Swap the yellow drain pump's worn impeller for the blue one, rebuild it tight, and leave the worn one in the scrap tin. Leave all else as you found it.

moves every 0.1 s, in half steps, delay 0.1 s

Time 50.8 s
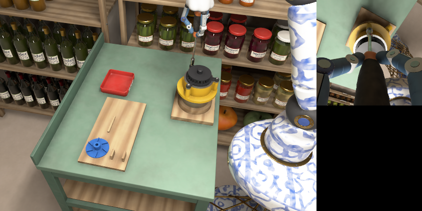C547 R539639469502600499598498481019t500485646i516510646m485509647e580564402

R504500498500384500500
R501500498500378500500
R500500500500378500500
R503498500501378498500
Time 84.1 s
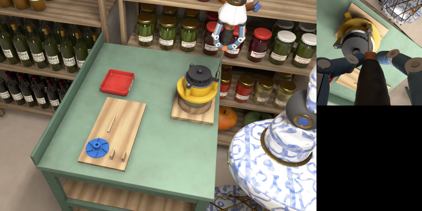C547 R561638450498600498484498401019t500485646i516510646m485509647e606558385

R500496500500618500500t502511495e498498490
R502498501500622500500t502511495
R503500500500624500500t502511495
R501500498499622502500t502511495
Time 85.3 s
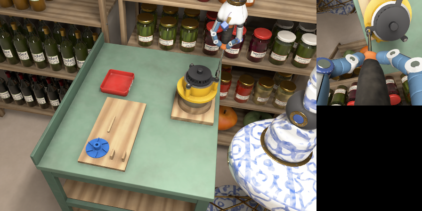C547 R562637450501600502466499594019t500485646i516510646m485509647e606557383

R500498500499622502500t502511495
R498500499500622500500t502511495
R498500499500622500500t502511495
R500500500500622500500t502511494
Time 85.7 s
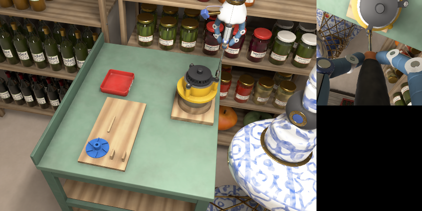C547 R561637450502600500552498585019t500485646i516510646m485509647e605557384

R500498503499622502500t502511494
R499498502502622501500t502511494
R500500500500622500500t502511495
R500500500500614500500t502511495
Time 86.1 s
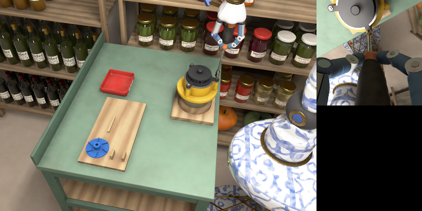C547 R561637450502600499599498512019t500485645i516510646m485509647e604557385

R499498502500572500500t502511495
R500498500500528500500t502511495
Rt502511495
R500500500t502511495
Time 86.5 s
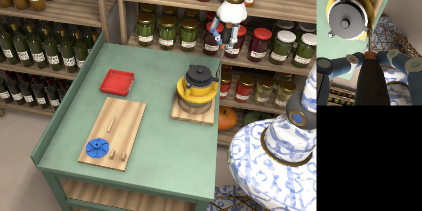C547 R561637450501600498595498469019t500485646i516510646m485509647e604557385

Rt502511494
R500508500t502511494
R500516500499492502500t502511494
R500512500499452502500t502511495
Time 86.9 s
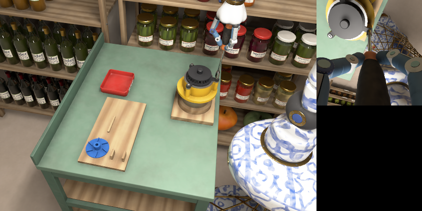C547 R561639450501600498596499471019t500485645i516510646m485509647e604557385

R500504500500406500500t502511495
R500504497501382498500t502511495
R501504498501376498500t502511495
R503502500500376500500t502511495
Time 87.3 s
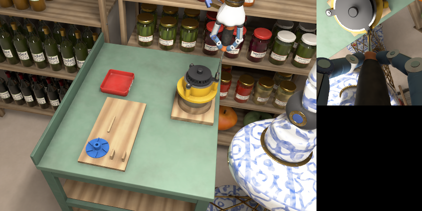C547 R561639450502600499589498546019t500485645i516510646m485509646e604557385

R502502501500376500500t502511495
R500504500501376498500t502511495
R500502500501376498500t502511495
R500502500501376498500t502511495
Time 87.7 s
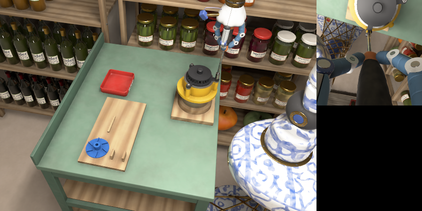C547 R561639450502600501520498598019t500485645i516510646m485509646e605557384

R502502501500376500500t502511495
R502502501500376500500t502511495
R500502500501376498500t502511495
R500502500501376498500t502511495
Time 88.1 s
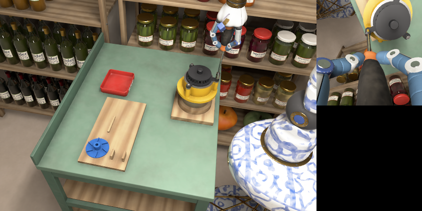C547 R562639450500600503436498577019t500485645i516510646m485509646e606557383

R500502500501376498500t502511495
R500502503501378498500t502511495
R499502502501376498500t502511495
R500502500501376498500t502511494
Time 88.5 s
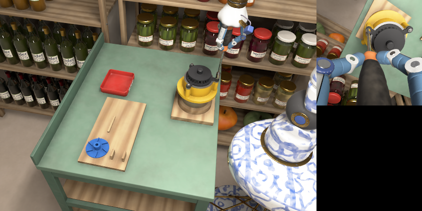C547 R561639450498600502400498498019t500485645i516510646m485509647e607557383

R500502500501376498500t502511494
R500502500501376498500t502511494
R499502502501376498500t502511495
R499502502501376498500t502511495
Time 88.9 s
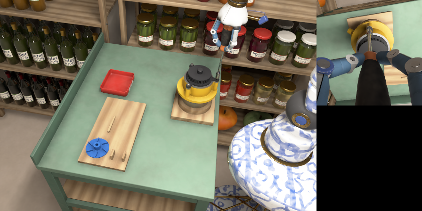C547 R561639450497600500439499421019t500485645i516510646m485509647e606557384

R500502500501384498500t502511495
R500494500500426500500t502511495
R500488500500480500500t502511495
R500488500500544500500t502511495
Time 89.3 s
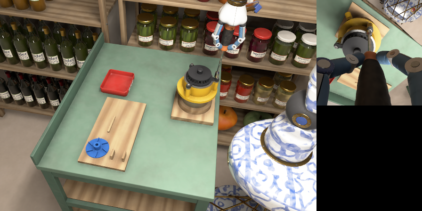C547 R561638450498600499487499401019t500485645i516510646m485509647e606557384

R500492500500594500500t502511495
R500496500499618502500t502511494
R500498500499622502500t502511494
R501500498499622502500t502511494
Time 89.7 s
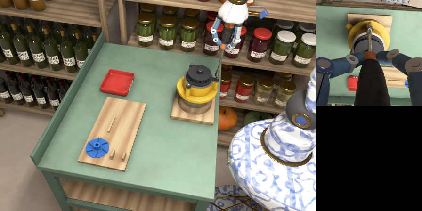C547 R561637450497600501422498437019t500485645i516510646m485509647e607557384

R501500498499622502500t502511495
R500500500499622502500t502511495
R500498500498624499500t502511495m526492485
R500498500498624499500t502511495
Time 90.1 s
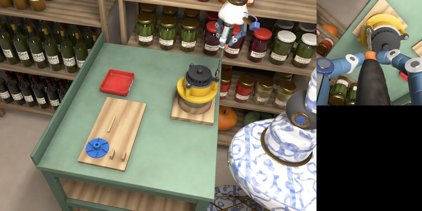C547 R561637450499600502402499522019t500485646i516510646m485509647e607557383

R500500500499622502500t502511495
R501500498500622503500t502511494
R500500497499622502500t502511494
R498498499499622502500t502511494
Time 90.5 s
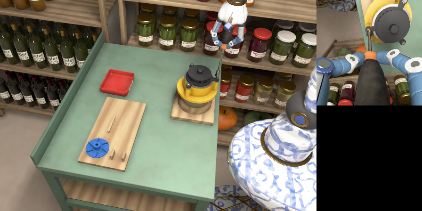C547 R562637450501600502456499590019t500485645i516510646m485509647e606557383

R499498502500622500500t502511495
R500498500500624500500t502511495
R500500500499622502500t502511495
R500500500499622502500t502511495
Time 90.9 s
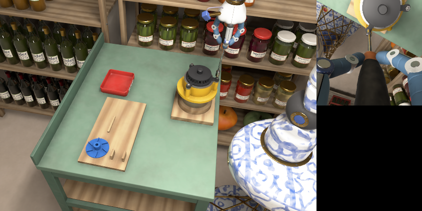C547 R561637450502600500542499591019t500485646i516510646m485509647e605557384

R500500500499622502500t502511495
R497498500500622500500t502511494
R499498502500622500500t502511494
R499500502500624500500t502511494
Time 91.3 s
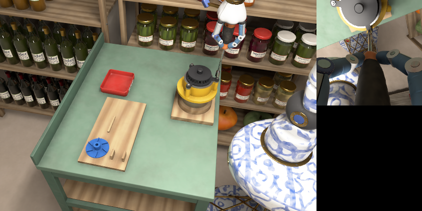C547 R561637450502600498597499524019t500485645i516510646m485509647e604557385

R502500501500614500500t502511495i475489485
R500498500500572500500t502511495
R500498500502528501500t502511495
Rt502511494
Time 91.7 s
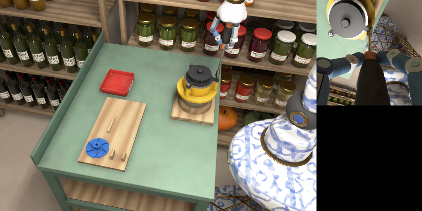C547 R561637450501600498595499469019t500485646i517510646m485509646e604557385

R500500500500500500500t502511494
R500502500500504500500t502511494
R500508500500524500500t502511495i474490485
R501514498497534500500t502511495
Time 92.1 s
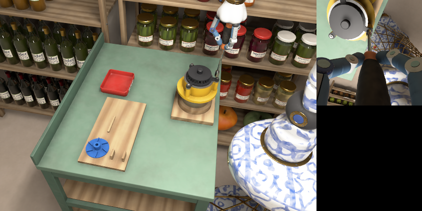C547 R561638450500600498593499462019t500485645i517510646m485509646e604557385

R501512498498484499500t502511495
R500504500500420500500t502511495
R498502499500386500500t502511495
R500504500500376500500t502511495
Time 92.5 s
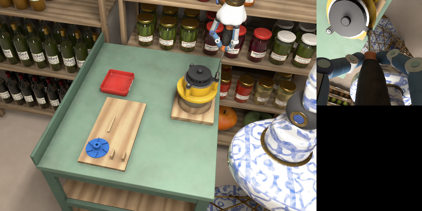C547 R561639450501600498600499502019t500485646i516510646m485509646e604557385

R501504498501374498500t502511495
R501502498501376498500t502511494
R500502500501374498500t502511494
R500502500500376500500t502511495
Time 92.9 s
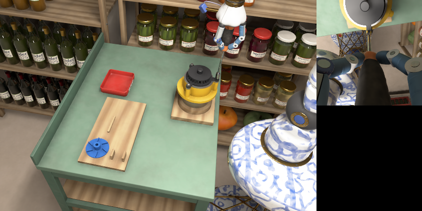C547 R561639450503600500561498579019t500485645i516510646m485509646e605557385

R502502501500376500500t502511495
R502502501500374500500t502511495
R500502500501374498500t502511495
R500502500501374498500t502511495
